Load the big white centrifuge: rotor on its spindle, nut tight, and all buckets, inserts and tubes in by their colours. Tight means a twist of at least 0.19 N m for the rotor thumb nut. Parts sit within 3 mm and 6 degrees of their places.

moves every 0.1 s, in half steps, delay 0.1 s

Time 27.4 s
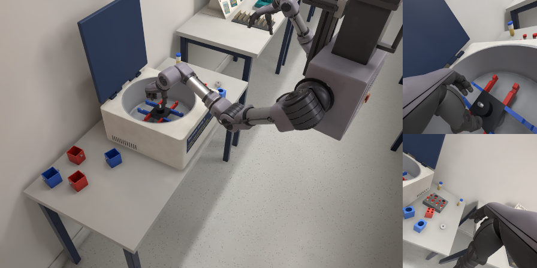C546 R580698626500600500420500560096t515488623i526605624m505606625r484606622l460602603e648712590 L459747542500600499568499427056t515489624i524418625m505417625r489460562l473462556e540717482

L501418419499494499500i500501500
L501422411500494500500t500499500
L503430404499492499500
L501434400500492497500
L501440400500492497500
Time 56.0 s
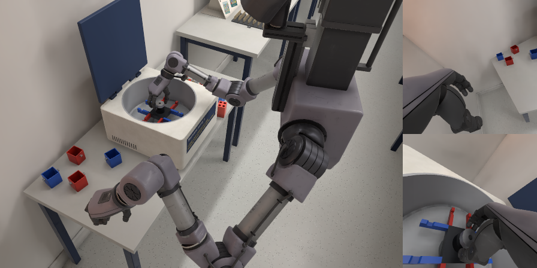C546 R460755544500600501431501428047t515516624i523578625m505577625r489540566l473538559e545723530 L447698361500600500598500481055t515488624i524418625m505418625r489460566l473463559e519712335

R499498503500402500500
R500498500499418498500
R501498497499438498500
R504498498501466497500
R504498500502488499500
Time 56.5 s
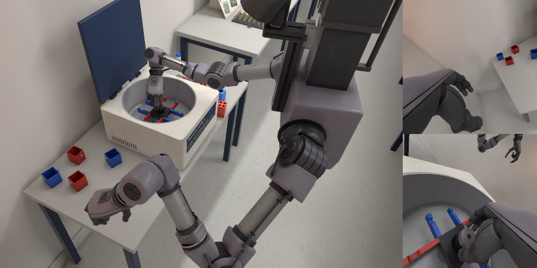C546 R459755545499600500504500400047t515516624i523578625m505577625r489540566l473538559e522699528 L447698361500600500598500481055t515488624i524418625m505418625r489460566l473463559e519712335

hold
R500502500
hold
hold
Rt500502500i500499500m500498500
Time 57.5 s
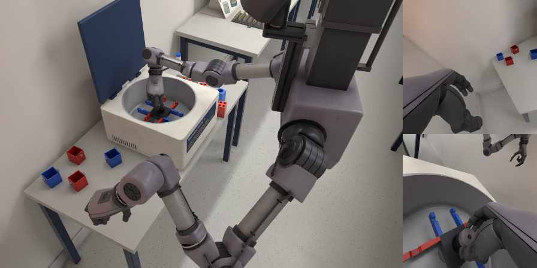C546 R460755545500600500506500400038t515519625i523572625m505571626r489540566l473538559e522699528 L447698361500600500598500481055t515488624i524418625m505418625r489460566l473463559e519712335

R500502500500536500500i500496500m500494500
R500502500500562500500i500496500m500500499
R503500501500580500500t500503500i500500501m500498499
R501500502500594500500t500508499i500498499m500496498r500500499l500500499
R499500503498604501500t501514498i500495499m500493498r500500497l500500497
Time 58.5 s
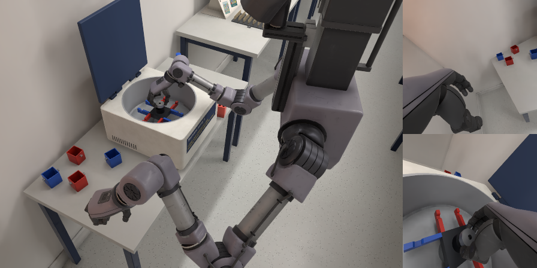C546 R459755544500600500401500487033t514521624i522569625m505569625r489541561l473538555e553732523 L447698361500600500598500481055t515488624i524418625m505418625r489460566l473463559e519712335

R501500502500608500500r500501497l500501498
R501500502502608499500
R501500502504606498500r500501498l500501498
R500500500504606498500
R502500499502610499500r500501498l500501498
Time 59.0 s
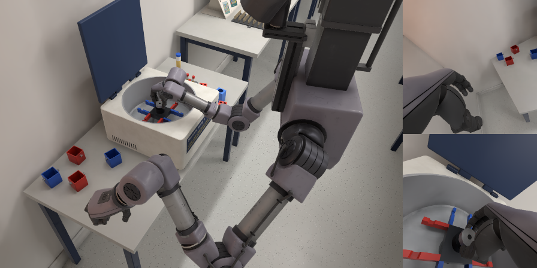C546 R459755545500600499438501578033t515521624i522569625m505569625r488542557l473539553e548735502 L447698361500600500598500481055t515488624i524418625m505418625r489460566l473463559e519712335

R502500499501608497500
R500500500501608497500
R502500499501606497500
R502500499501606497500
R500500500499606498500
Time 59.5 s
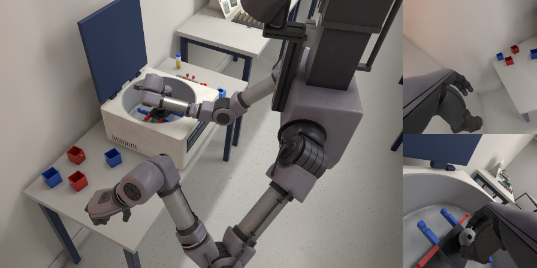C546 R459755545499600500543500590033t515521624i522569625m505569625r488543556l472540551e526717498 L447698361500600500598500481055t515488624i524418625m505418625r489460566l473463559e519712335

R502500499499592498500
R502498499499554498500
R501498497500518500500
Rt502511498i500495499
R499500498500500500500t501509499i500496500m500492498
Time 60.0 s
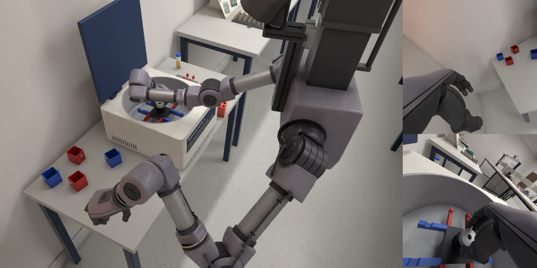C546 R460755545500600500577500563033t515521624i522569625m505569625r488543556l472540551e516703502 L447698361500600500598500481055t515488624i524418625m505418625r489460566l473463559e519712335

Rt501511498m500491497
Rt500510498m500492497
Rt500507499i500497499m500494498
R499500498500494500500t500502500i500499500m500498500
R499500498500480500500t500499500i500501500m500501500
R499500498500446500500
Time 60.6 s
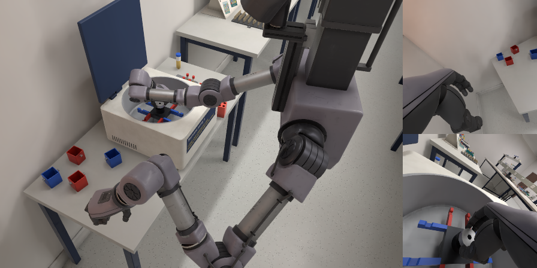C546 R459755545500600500575500566034t516520624i523570626m505569626r488543556l472540551e518706501 L447698362500600500598500481055t515488624i524418625m505418625r489460566l473463559e519712335

R498502496500414500500t500499500i500501500m500501500
R501502497500400500500t500499500
R499500498500398500500t500496500i500502500m500503500
R497498499500400500500t500495500i501506499m500508499r500499503l500499503
R500500500500400500500t500497500i501507499m500508499r500499505l501498505
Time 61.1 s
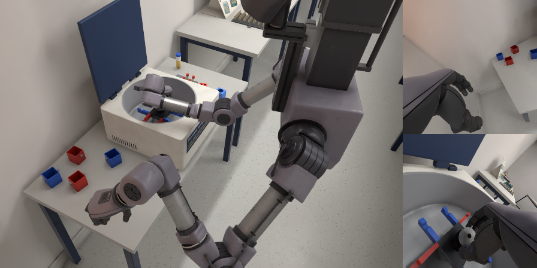C546 R459755545500600499502501600041t515518624i523573626m505573626r488542556l472540551e536727495 L447698361500600500598500481055t515488624i524418625m505418625r489460566l473463559e519712335

R503500501501398502500i500504500r500499506l501498506
R503500501501398502500m500501500r500499506l500499505
R500500500500398500500i500499500m500499500r500499505
R500500500500398500500i500499500m500498500r500499504l500500502
R501500502500398500500
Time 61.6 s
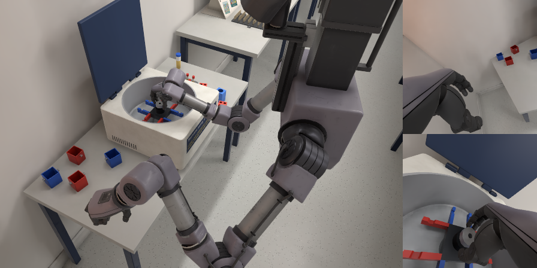C546 R459755544501600500419500559048t515515624i523578625m505579625r489540564l473538558e551736505 L447698361500600500598500481055t515488624i524418625m505418625r489460566l473463559e519712335

R501500502498398501500l500500501
R501500502497396499500
R501500502497398499500
R501500502497400499500
R501500502497400499500
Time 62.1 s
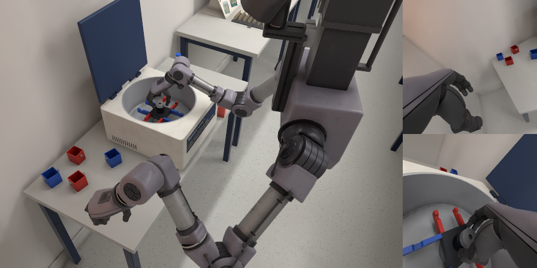C546 R459755544500600501403501475047t515515624i523578625m505578625r489540566l473538559e553732523 L447698361500600500598500481055t515488624i524418625m505418625r489460566l473463559e519712335

R501498502497400499500
R499498503497398499500
R500498504497398499500
R501498502499404498500
R500498500500420500500
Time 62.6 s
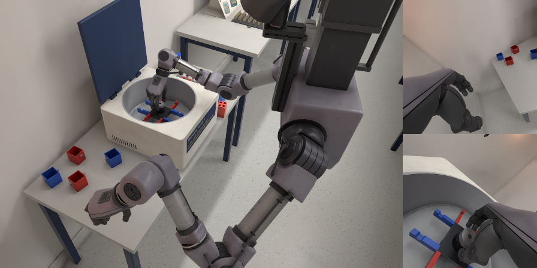C546 R459756545499600500473500404047t515515624i523578625m505578625r489540566l473538559e530709530 L447698361500600500598500481055t515488624i524418625m505418625r489460566l473463559e519712335

R501498497499440498500
R504498498501468497500
hold
hold
R500500500
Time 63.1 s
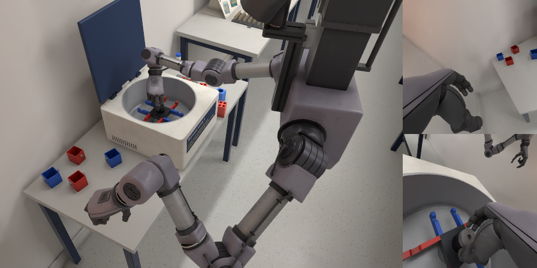C546 R460755545500600500510500400047t515515624i523578625m505578625r489540566l473538559e521697527 L447698361500600500598500481055t515488624i524418625m505418625r489460566l473463559e519712335

hold
hold
Rt500502500i500498500m500498500
R500500500500502500500t500505500i500495500m500495500
R500500500m500495500
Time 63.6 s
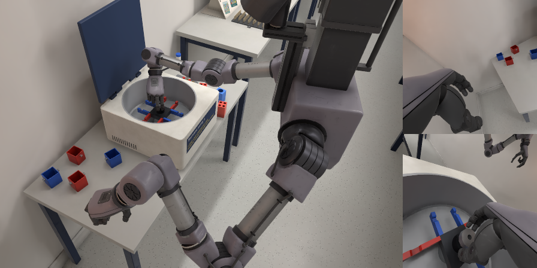C546 R460755545500600500509500400046t515516624i523577625m505577625r489540566l473538559e521697527 L447698361500600500598500481055t515488624i524418625m505418625r489460566l473463559e519712335

R500500500500504500500t500504500i500495500m500495500
R500500500500506500500t500504500i500495500m500495500
R500500500500512500500t500499500i500495500m500495500
R500502500500538500500i500495500m500495500
R500502500500566500500t500504499i500499499m500499499
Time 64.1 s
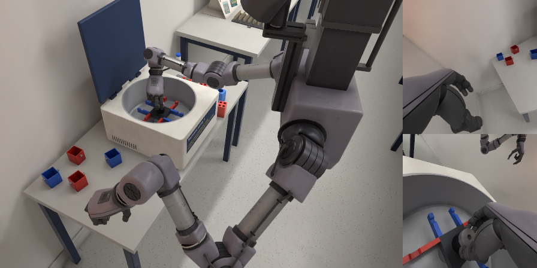C546 R459755544500600500499500400036t515519625i523570626m505569625r489540566l473538559e523700528 L447698361500600500598500481055t515488624i524418625m505418625r489460566l473463559e519712335

R503502501500582500500t500511499i500496499m500498499r500500498l500500498
R501500502500594500500t501516497i500494498m500495497r500500497
R500500500498602501500m500493497l500500497
R500500500499608503500t502514497i499491498m500491497r500500497
R498500501501608502500r500500497l500500498
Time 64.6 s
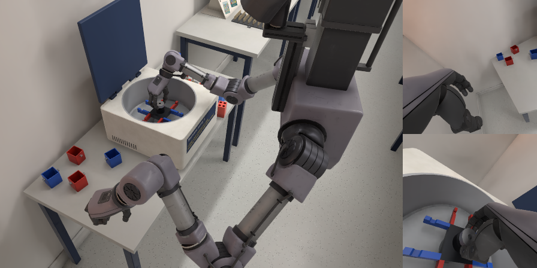C546 R460755544501600500418501443033t514522624i523570625m505570625r489540563l473538557e549726529 L447698361500600500598500481055t515488624i524418625m505418625r489460566l473463559e519712335

R498500501501608502500l500500498
R498500501501608502500r500500497l500500498
R498500501500606500500
R499500503502608499500t503514497r500501497l500501498
R501500502502606499500
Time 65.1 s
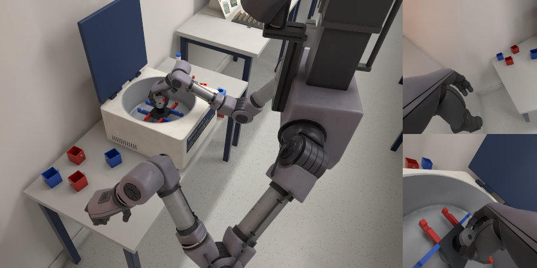C546 R459756545500600499405500530033t514521624i522569625m505569625r489540559l473538554e553735514 L447698361500600500598500481055t515488624i524418625m505418625r489460566l473463559e519712335

R500500500502608499500
R500500500503606496500r500501498l500501498
R500500500503606496500
R500500500501608497500
R500500500501608497500
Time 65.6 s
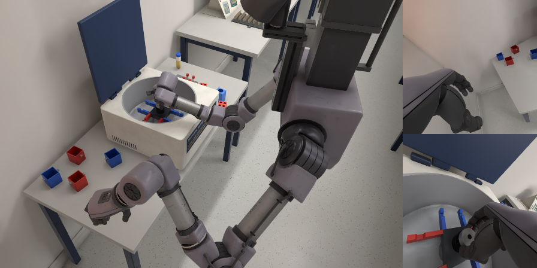C546 R459756545500600499485501599033t515521624i522569625m505569625r488542556l472539551e538729496 L447698361500600500598500481055t515488624i524418625m505418625r489460566l473463559e519712335

R500500500501608497500
R502500499501608497500
R502500499501606497500
R502500499499588498500
R502498499499552498500
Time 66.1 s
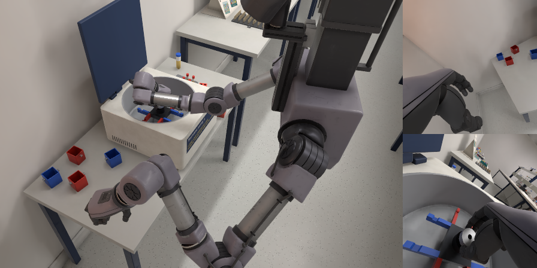C546 R459756545499600500572501569033t515521624i522569625m505569625r488542556l472539551e518706501 L447698361500600500598500481055t515488624i524418625m505418625r489460566l473463559e519712335

hold
hold
hold
R499500498500494500500t501510499i500495499m500495499r500501500l500501500
R499500498500482500500t500502500i500499500m500499500r500501500l500501500
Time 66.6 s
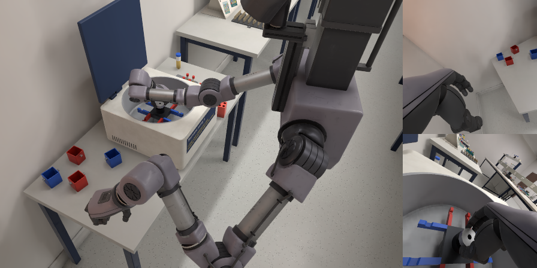C546 R459756545500600500576500565033t515521624i522569625m505569625r488542556l472540551e517704501 L447698361500600500598500481055t515488624i524418625m505418625r489460566l473463559e519712335

R499500498500450500500t500499500i500501500m500501500r500499500l500499500
R499500498500418500500r500499500l500499500
R501500497500400500500t500499500m500501500
R499500498502398499500t500499500i500500499
R499500498502398499500t500496500i500502500m500504500
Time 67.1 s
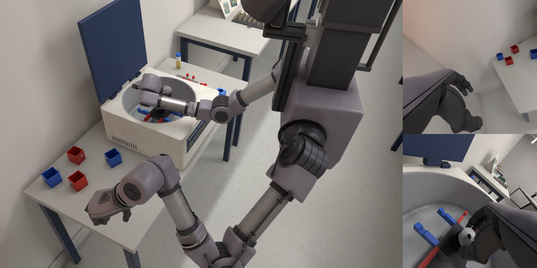C546 R460756545500600499523501597037t515520624i523572625m505571625r488542556l472539551e528720497 L447698361500600500598500481055t515488624i524418625m505418625r489460566l473463559e519712335

R499500498500398500500t500495500i501507500m500507500r500499504l500499503
R502500499500398500500t500497500i501507500m500507499r500499505l500499505
R501500502501398502500i500504500m500504500r500500507l500498505
R500500500501400502500m500501500r500499506l500499505
R500500500500398500500i500499500r500499505
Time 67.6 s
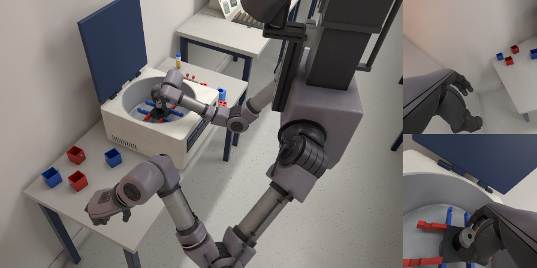C546 R459756545500600501433500574048t515516624i523579625m505578625r489541562l473537556e546734498 L447698361500600500598500481055t515488624i524418625m505418625r489460566l473463559e519712335

R500500500497398499500m500499500
R501500502497400499500l500500501
R501500502498398501500
R501500502498398501500
R501500502497398499500
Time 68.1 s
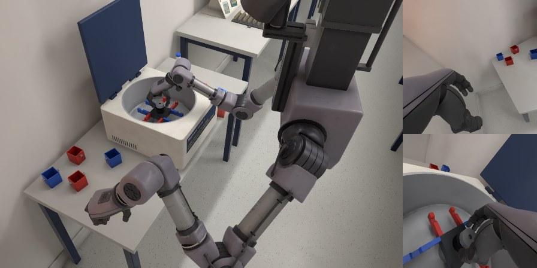C546 R460756544500600502401500487047t515516624i523578625m505578625r489540566l473537559e554734518 L447698361500600500598500481055t515488624i524418625m505418625r489460566l473463559e519712335

R501500502497398499500
R501498502497398499500
R501498502499400498500
R499498503499400498500
R499498503499402498500
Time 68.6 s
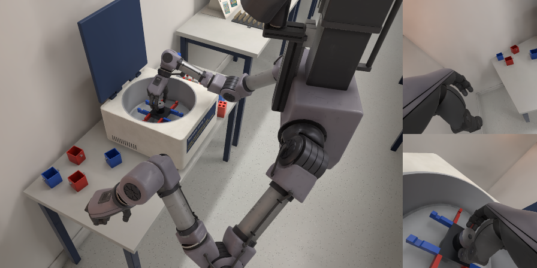C546 R460756545499600501462500407047t515516624i523578625m505578625r489540566l473537559e536715531 L447698361500600500598500481055t515488624i524418625m505418625r489460566l473463559e519712335

R500498500499416498500
R501498497499438498500
R504498498501466497500
hold
hold
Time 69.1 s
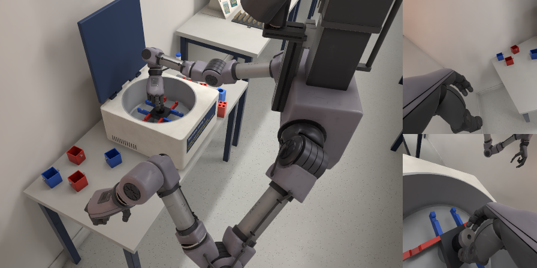C546 R460755545499600500510500400047t515516624i523578625m505578625r489540566l473537559e521697527 L447698361500600500598500481055t515488624i524418625m505418625r489460566l473463559e519712335

hold
Rt500502500i500499500m500498500
R500500500500502500500t500505500i500495500m500495500
R500500500
R500500500500504500500t500505500i500495500m500495500
R498500501500506500500t500504500i500496500m500495500
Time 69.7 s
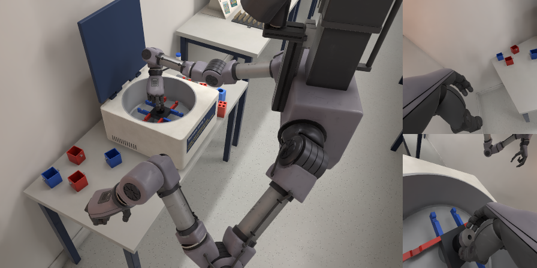C546 R460755545500600500508500400039t515519624i523573625m505573625r489540566l473537559e521698528 L447698361500600500598500481055t515488624i524418625m505418625r489460566l473463559e519712335

R500500500500512500500t500499500i500496500m500495500
R500502500500538500500i500496500m500498500
R500502500500564500500t500505499i500499500
R503502501500578500500t501511498i500497499m500497498r500501498l500501499
R500500500498592501500t501516497i500495499m500494498r500500497l500500497
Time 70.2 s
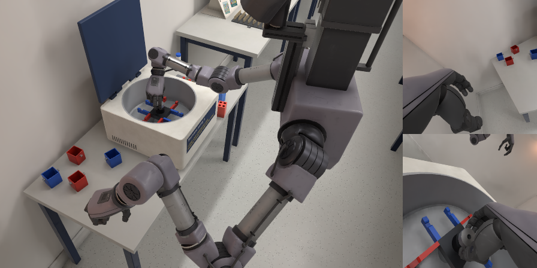C546 R459756545500600501480501402036t515519624i523570625m505570626r489540566l473537559e530709530 L447698361500600500598500481055t515488624i524418625m505418625r489460566l473463559e519712335

R499500498499604503500i500494498m500492497
R499500498501606502500i499493499m500492498r500500497l500500498
R499500498498608501500r500500497l500500498
R497500499498608501500l500500498
R497500499500608500500r500500497l500500498
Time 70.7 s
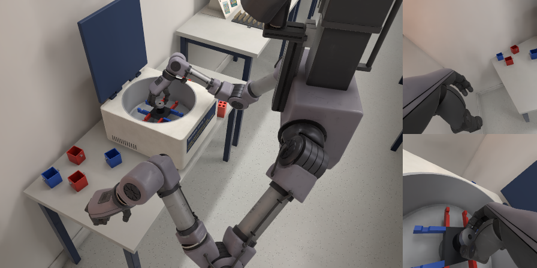C546 R459756544500600500409500459033t514522624i522569625m505570625r489540561l473538556e551729527 L447698361500600500598500481055t515488624i524418625m505418625r489460566l473463559e519712335

R497500499502608499500
R498500501502606499500t503514497m500491497r500501497l500501498
R498500501502610499500
R498500501502606499500
R499500498502608499500m500492497r500501499l500501499
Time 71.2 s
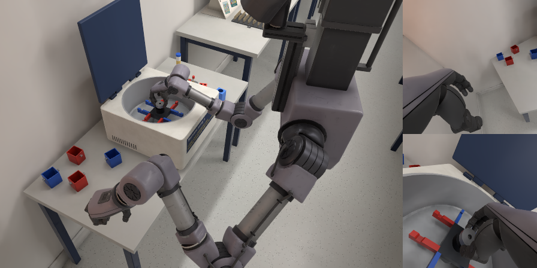C546 R459756545500600499423500564033t515522624i522569625m505570625r488541557l473538553e548735501 L447698361500600500598500481055t515488624i524418625m505418625r489460566l473463559e519712335

R497500499503608496500
R497500499501608497500
R499500498501606497500r500501499l500501499
R500500500501608497500
R500500500501606497500
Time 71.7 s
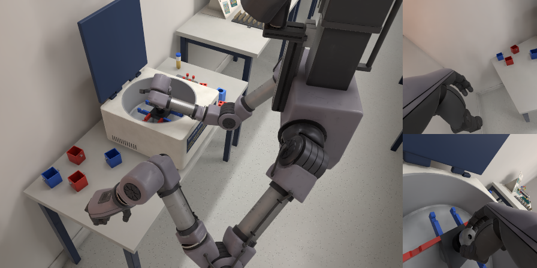C546 R459756545499600500503500600033t515522624i522569625m505570625r488542556l472539552e534726496 L447698361500600500598500481055t515488624i524418625m505418625r489460566l473463559e519712335

R500500500498602496500
R500500500498592496500
R500498500499560498500
hold
R501498497
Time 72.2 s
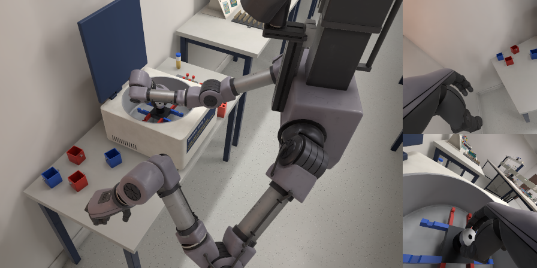C546 R459756545499600500577500564033t514522624i522569625m505571625r488543556l472540551e516703501 L447698361500600500598500481055t515488624i524418625m505418625r489460566l473463559e519712335

hold
R499498498499500498500
hold
hold
Rt503512498i499494498m500492498
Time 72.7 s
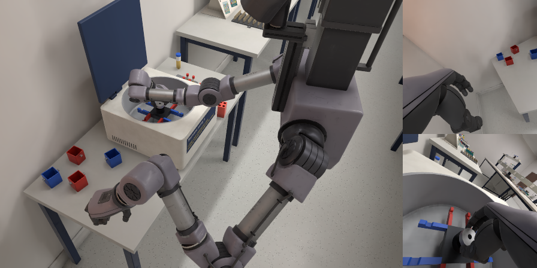C546 R459756545500600500577500563033t515522624i522570625m505570625r488543556l472540551e516702502 L447698361500600500598500481055t515488624i524418625m505418625r489460566l473463559e519712335

Rt503513498
Ri499493498
Rt501513497
hold
Rt501511498i499494499m500493498
Rt501508498i500495499m500494498
hold
R499498498500498500500t500504499i500497499m500497499
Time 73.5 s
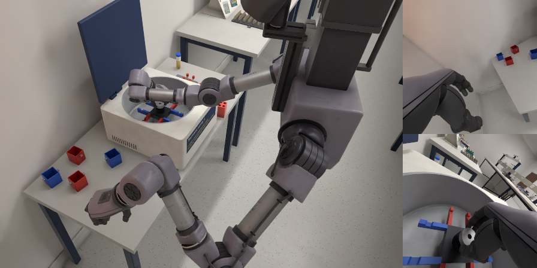C546 R459756545500600500577500563033t516522624i523570625m505571625r488543556l472540551e516702502 L447698361500600500598500481055t515488624i524418625m505418625r489460566l473463559e519712335

R499498498500492500500t500501500i500499500m500499500
R497498499500466500500t500500501i500501500m500501500
R497498499500430500500t500499500
R501502497500408500500i500501500m500501500
R503502496500400500500t500498500
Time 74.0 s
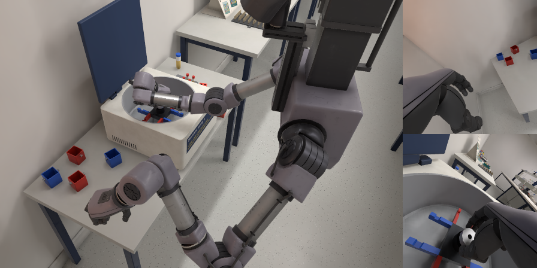C546 R459755545500600499541500591037t516521624i523572625m505573626r488543556l472540551e526717497 L447698361500600500598500481055t515488624i524418625m505418625r489460566l473463559e519712335

R502500499501398502500t500495500i500504500m500505500r500500501
R500500500501398502500i501506500m500506499r500498505l500499504
R500502500500400500500t499497500m500505499r500499505l501498505
R500500500500398500500i500502500m500501500r500499505l501498506
R501500502501398502500r500499506l500499504
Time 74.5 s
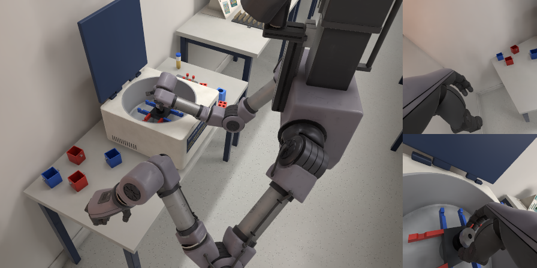C546 R459755544501600500448501585047t515516624i523578625m505578625r488541561l473538556e544733497 L447698361500600500598500481055t515488624i524418625m505418625r489460566l473463559e519712335

R501500502501400502500l500500503
R500500500500398500500l500500502
R500500500498398501500
R500500500497400499500r500500501
R501500502497400499500
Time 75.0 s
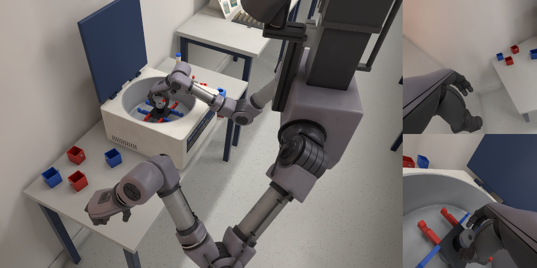C546 R459756544500600501401500515046t515516624i523578625m505578626r489540565l473538559e553736512 L447698361500600500598500481055t515488624i524418625m505418625r489460566l473463559e519712335

R501500502497400499500
R501500502497400499500
R501500502497398499500
R499498503497400499500
R499498503497400499500
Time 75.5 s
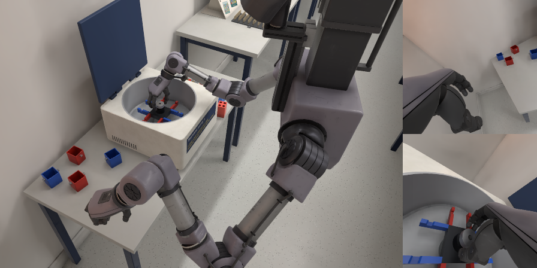C546 R459756544500600501438501422046t515516624i523578625m505577626r489540566l473538559e543722530 L447698361500600500598500481055t515488624i524418625m505418625r489460566l473463559e519712335

R499498503499402498500
R501498502499412498500
R502498499499428498500
R502498499500450500500
R502498499502478499500
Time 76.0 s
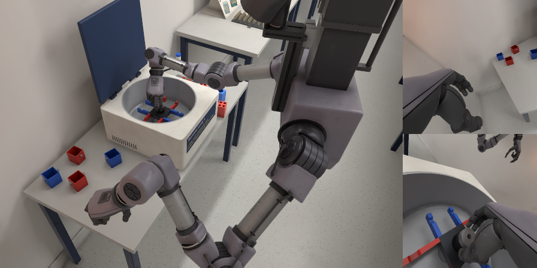C546 R459756545499600499504499400046t515516624i523578625m505577626r489540566l473538559e524701528 L447698361500600500598500481055t515488624i524418625m505418625r489460566l473463559e519712335

hold
hold
R500500500500500500500
hold
R500500500
